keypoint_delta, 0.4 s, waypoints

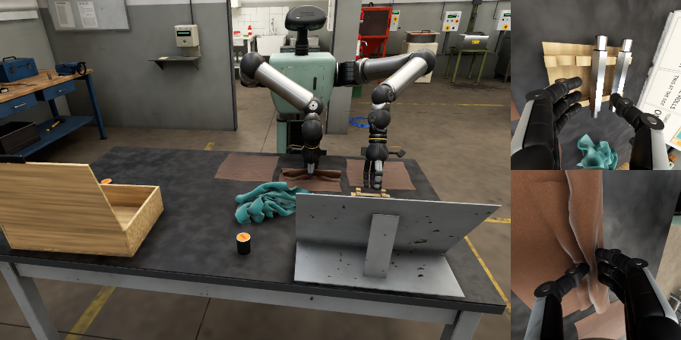R 214 630 1200, 9 92 39, 17 -40 90, 12, tips 0 -20 144, 23 9 146, 0 10 147, -23 10 146. L 405 588 991, -8 89 -44, -14 -45 -88, 42, tips 0 31 145, 23 -29 147, 0 -29 147, -23 -29 146. Base. Camera 666, -1 46 89, 100 3 0

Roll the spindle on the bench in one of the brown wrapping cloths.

R500500499502495512498504490t500502500i500498500m500497498r500498499 L500500500501502503499498495t500500500i500500500m500500500r500500500
